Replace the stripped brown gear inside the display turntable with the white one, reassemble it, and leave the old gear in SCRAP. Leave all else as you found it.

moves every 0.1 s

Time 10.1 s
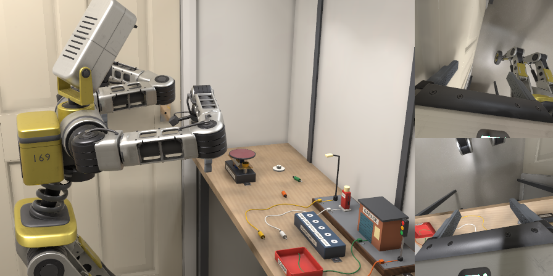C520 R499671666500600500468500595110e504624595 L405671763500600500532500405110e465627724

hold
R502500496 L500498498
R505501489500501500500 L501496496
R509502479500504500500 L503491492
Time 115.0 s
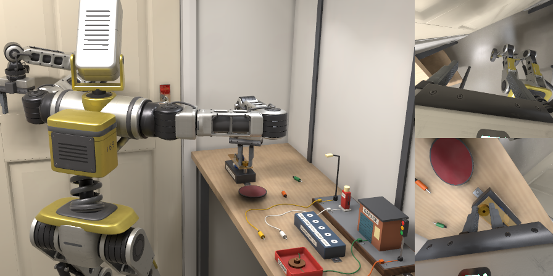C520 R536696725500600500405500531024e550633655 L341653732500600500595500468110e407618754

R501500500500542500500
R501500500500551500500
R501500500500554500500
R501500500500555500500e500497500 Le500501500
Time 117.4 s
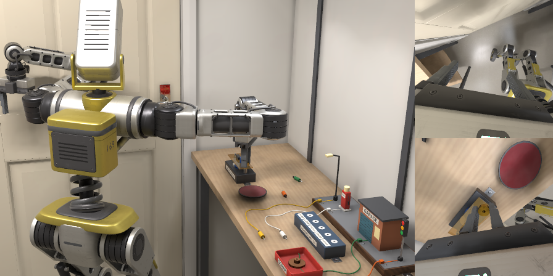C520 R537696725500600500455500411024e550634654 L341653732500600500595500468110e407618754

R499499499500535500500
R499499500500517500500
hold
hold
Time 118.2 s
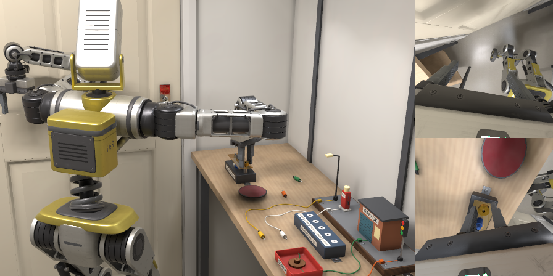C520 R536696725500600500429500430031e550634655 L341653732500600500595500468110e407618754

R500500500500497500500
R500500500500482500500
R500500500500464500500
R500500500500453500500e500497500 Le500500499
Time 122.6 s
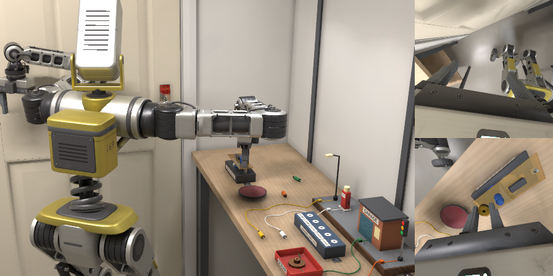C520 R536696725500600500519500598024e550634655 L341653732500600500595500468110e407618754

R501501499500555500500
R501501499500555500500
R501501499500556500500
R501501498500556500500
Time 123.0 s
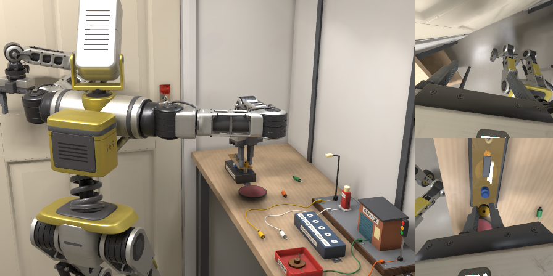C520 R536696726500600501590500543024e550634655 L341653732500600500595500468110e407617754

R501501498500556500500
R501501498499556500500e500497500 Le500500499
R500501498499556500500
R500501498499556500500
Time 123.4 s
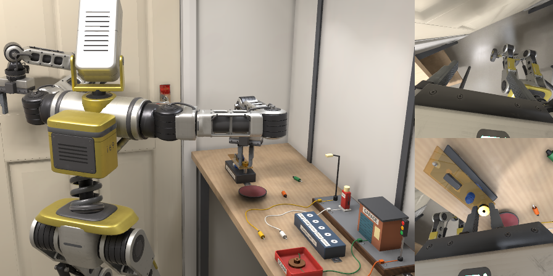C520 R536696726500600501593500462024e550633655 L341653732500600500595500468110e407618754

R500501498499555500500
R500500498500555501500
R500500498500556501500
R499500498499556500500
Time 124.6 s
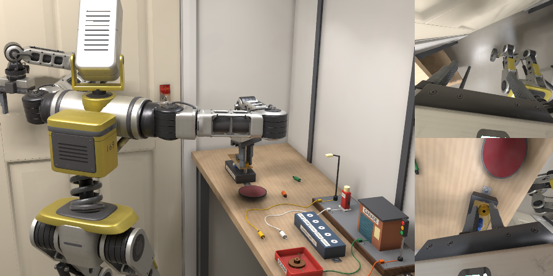C520 R537696725500600500429500429024e550634655 L341653732500600500595500468110e407617754

hold
R500500500500500500510
R500500500500500500507
hold
R500500500
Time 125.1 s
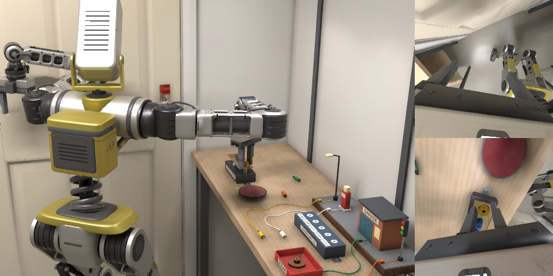C520 R536696725500600500429500430031e550634655 L341653732500600500595500468110e407617754

R500500500500490500500
R500500500500472500500
R500500500500458500500
R500500500500450500500e500497500 Le500501500
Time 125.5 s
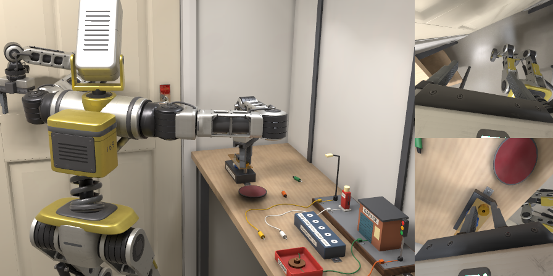C520 R536696725500600500459500409031e550634654 L341653732500600500595500468110e407617754

R500500500500446500500
R500499500500444500500
R500500500499444500500
R500500500500445500500
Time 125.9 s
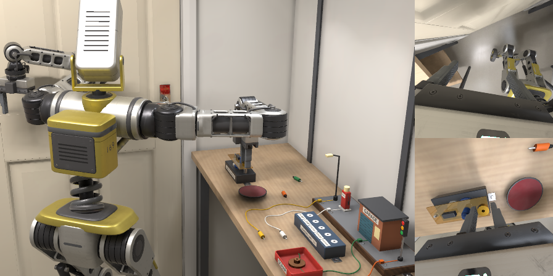C520 R536696725500600500539500408031e550634655 L341653732500600500595500468110e407617754

R500500500500445500500
R500500500500444500500
R500501500500444500500e501497501
R500500500500445500500 Le499502501
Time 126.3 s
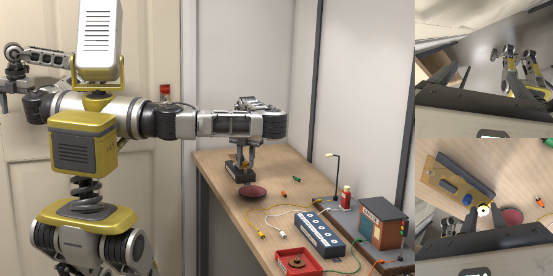C520 R536696725500600500594500467031e550634655 L341653732500600500595500468110e407617754

R500500500500445500500
R500500500500444500500
R500499500500444500500e501498500
R500500500500444500500
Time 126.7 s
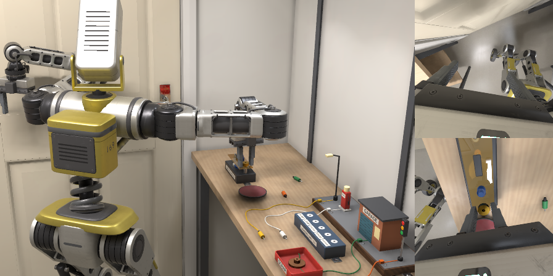C520 R536696725500600500588500547031e550634654 L341653732500600500595500468110e407618754

R500500500500445500500
R500501500500445500500
R500500500500444500500
R500500500500444500500
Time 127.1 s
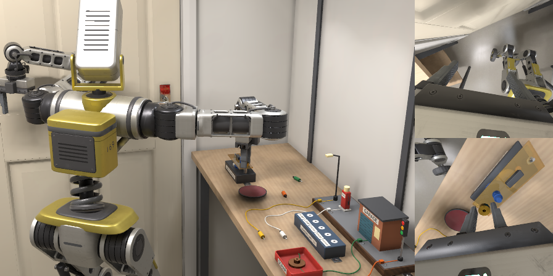C520 R536696725500600500524500597031e550634654 L341653732500600500595500468110e407618754

R500500500499445500500e500497501 Le500501500
R500500500499445500500
R500499500500444500500
R500500500500444500500
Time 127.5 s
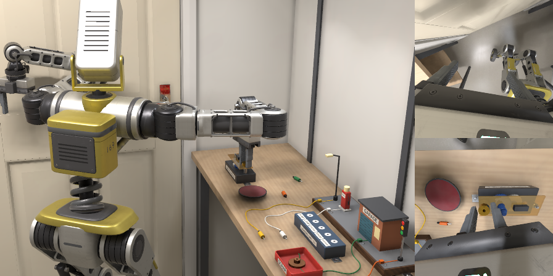C520 R536696725500600500445500583031e550633655 L341653732500600500595500468110e407618754

R500500500500447500500
R500500500500452500500
R500500500500465500500
R500500500500484500500
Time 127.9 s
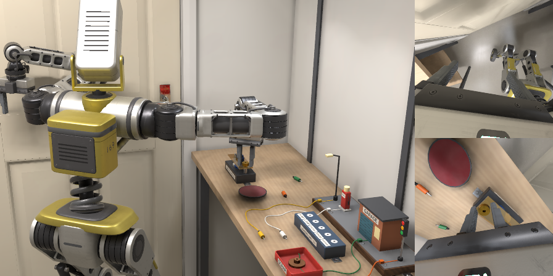C520 R536696725500600500404500529031e550634655 L341653732500600500595500468110e407618754

R500500500500496500500
hold
R500501500500500500469
hold
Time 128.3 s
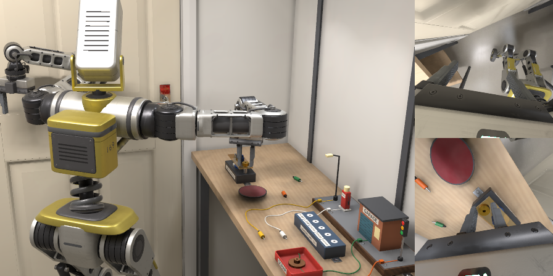C520 R536696725500600500403500526031e550634655 L341653732500600500595500468110e407618754

hold
hold
R500501500500510500500
R500501500500528500500e501497501
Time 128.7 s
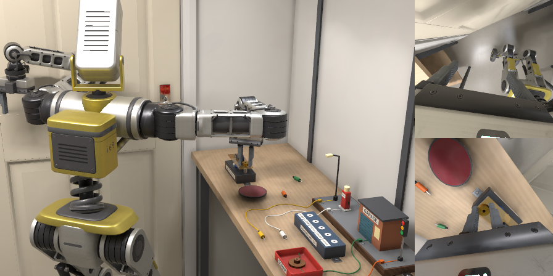C520 R536696725500600500407500537024e550634655 L341653732500600500595500468110e407618754

R500501500500542500500
R500501500500550500500
R501501499500554500500
R501501499500556500500
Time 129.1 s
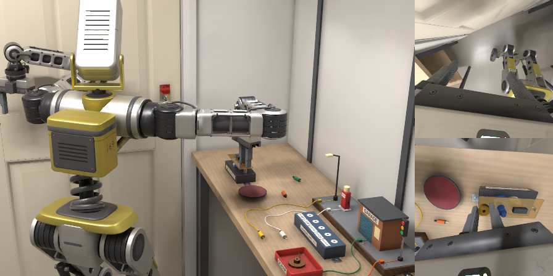C520 R536696725500600500457500590024e550634655 L341653732500600500595500468110e407618754

R501501499500556500500
R501501499500556500500
R501501499500556500500e500497500 Le500501500
R501501499500556500500
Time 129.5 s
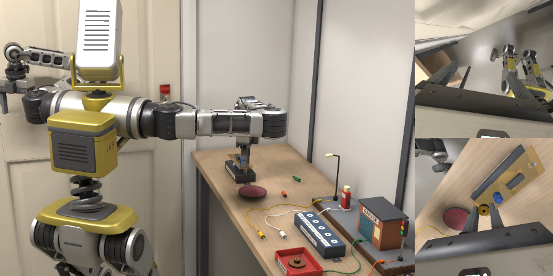C520 R536696725500600500539500592024e550633655 L341653732500600500595500468110e407618754

R501501499500555500500
R501501499500555500500
R501501499500556500500
R501501499500556500500
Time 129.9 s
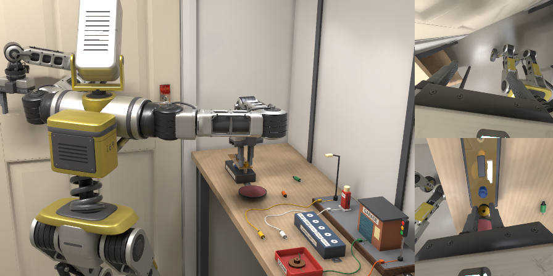C520 R536696725500600500594500534024e550634655 L341653732500600500595500468110e407618754

R500501499500556500500
R500501498500556500500
R500501498500556500500e501498500
R500501498500555500500
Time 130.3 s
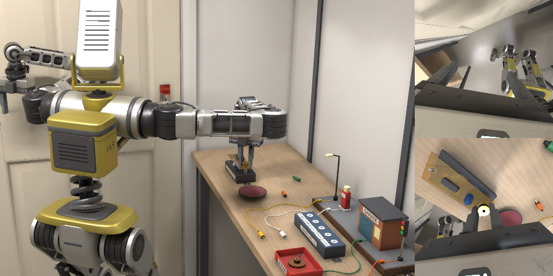C520 R536696725500600500588500453024e550634655 L341653732500600500595500468110e407618754

R500501499500555500500
R500500499500556500500
R500500499500556500500
R500500499500555501500
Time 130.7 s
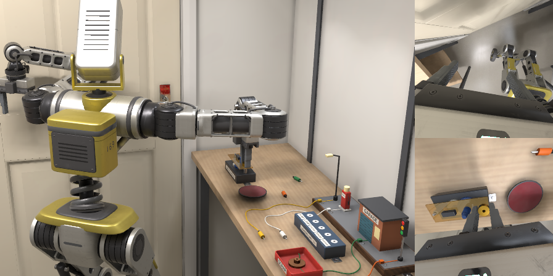C520 R536696725501600500525500403024e550634655 L341653732500600500595500468110e407618754

R500500499500555501500e501498501
R500500499500556500500
R500500499500553500500
R500500499500548500500
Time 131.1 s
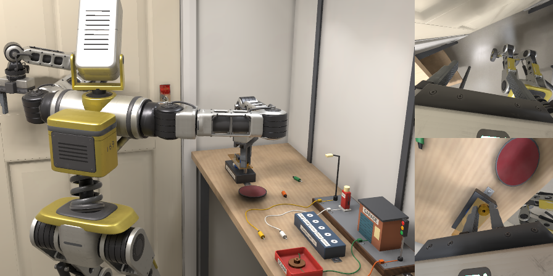C520 R536696725500600500448500415024e550634655 L341653732500600500595500468110e407618754

R500500499500535500500
R500500499500517500500
hold
hold
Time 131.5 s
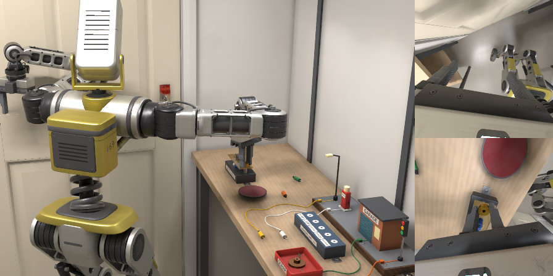C520 R536696725500600500429500429024e550634655 L341653732500600500595500468110e407618754

R500500499500500500510
R500500499500500500507
hold
R500500501
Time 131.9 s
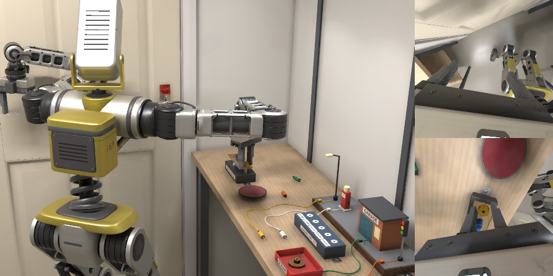C520 R536696725500600500429500430031e550634654 L341653732500600500595500468110e407618754

R500500501500496500500
R500500501500481500500
R500500500500465500500
R500500500500453500500e500497500 Le500500499
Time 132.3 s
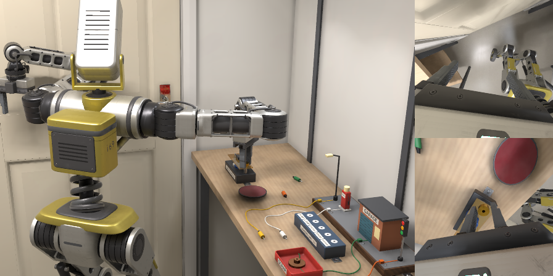C520 R536696725500600500459500409031e550634655 L341653732500600500595500468110e407618754

R500500500500447500500
R500499500500445500500
R500500500500445500500
R500500500500444500500
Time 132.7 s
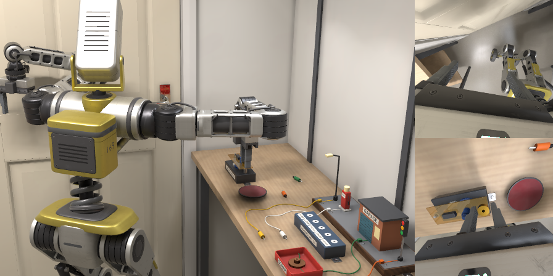C520 R536696725500600500529500404031e550634655 L341653732500600500595500468110e407618754

R500500500500444500500
R500500500500445500500
R500500500500445500500e501498500
R500500500500444500500
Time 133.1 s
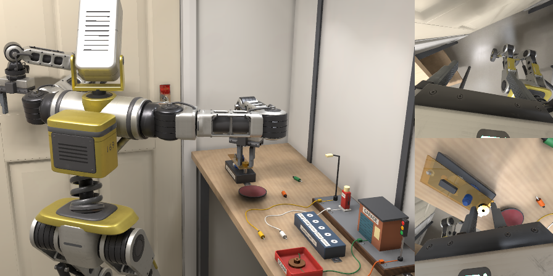C520 R536696725500600500594500466031e550634655 L341653732500600500595500468110e407618754

R500500500500444500500
R500501500500445500500
R500500500500445500500
R500500500500444500500
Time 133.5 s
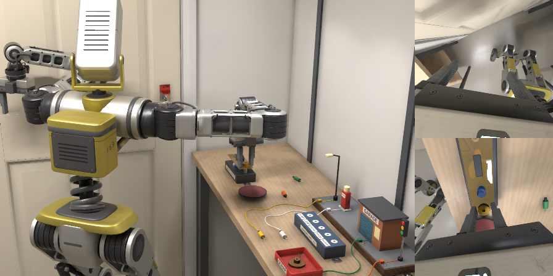C520 R536696725500600500588500547031e550634655 L341653732500600500595500468110e407618754

R500500500500444500500e500497500 Le500501500
R500500500500445500500
R500499500500445500500
R500500500500444500500
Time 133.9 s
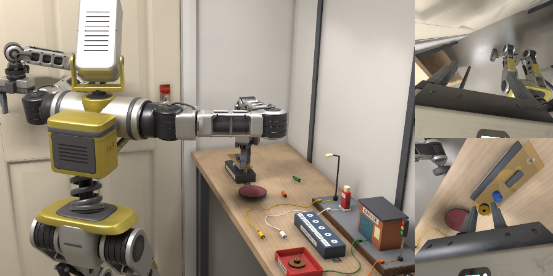C520 R536696725500600500525500597031e550633655 L341653732500600500595500468110e407618754

R500500500500444500500
R500500500500445500500
R500500500500445500500
R500500500500444500500e501498501
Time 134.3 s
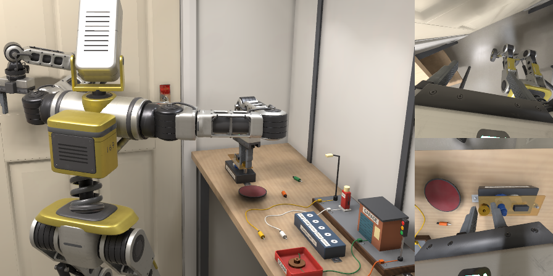C520 R536696725500600500445500583031e550634654 L341653732500600500595500468110e407618754

R500500499500445500500
R500500500500450500500
R500501500500457500500
R500500500500474499500
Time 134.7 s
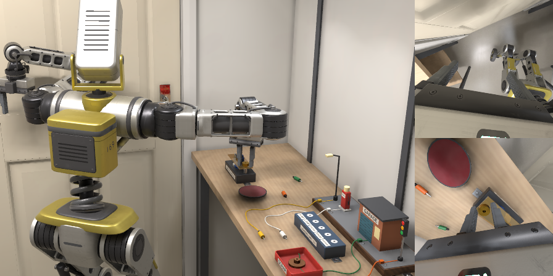C520 R536696725500600500404500529031e550634654 L341653732500600500595500468110e407618754

R500500500500491499500
hold
R500500500500500500469
hold
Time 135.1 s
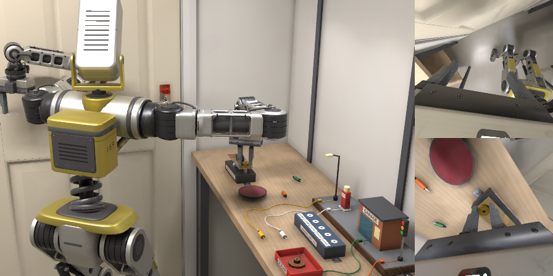C520 R536696725500600500403500526024e550634654 L341653732500600500595500468110e407618754

hold
R500501500
R500501500500502500500
R500501500500513500500
R500501500500527500500
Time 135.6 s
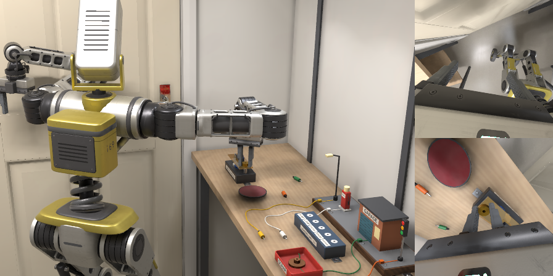C520 R536696725500600500408500539024e550634655 L341653732500600500595500468110e407618754

R500501500500541500500
R501501500500551500500e500497501 Le500501500
R501501500500555500500
R501501500500555500500
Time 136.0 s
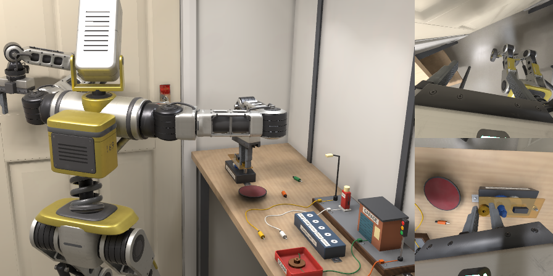C520 R536696725500600500450500587024e550633655 L341653732500600500595500468110e407618754

R501500500500555500500
R501500499500556500500
R501500499500556500500
R501500499500556500500
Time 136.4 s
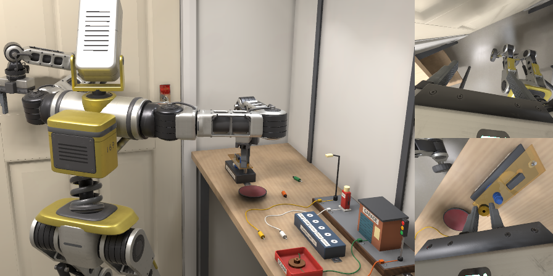C520 R536696725500600500540500592024e550634655 L341653732500600500595500468110e407618754

R501500499500556500500e501498499
R501500499500556500500
R501500499500556500500
R501500498500556500500
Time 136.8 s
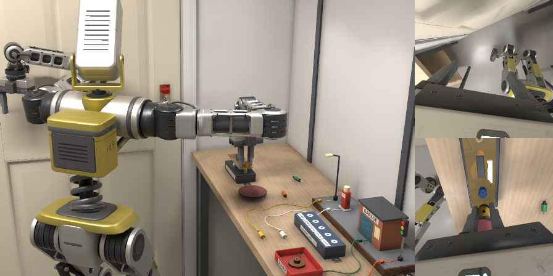C520 R536696726500600500595500532024e550634655 L341653732500600500595500468110e407618754

R501500498500556500500
R500500498500555500500
R500500498500555500500e501498500
R500500498499556500500
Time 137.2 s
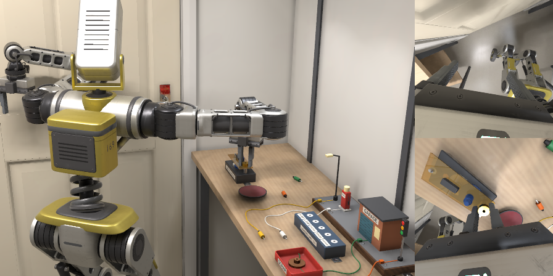C520 R536696726500600501588500452024e550634655 L341653732500600500595500468110e407618754

R500500498499556500500
R500500498499556500500
R500500498500556500500
R499500498500554500500
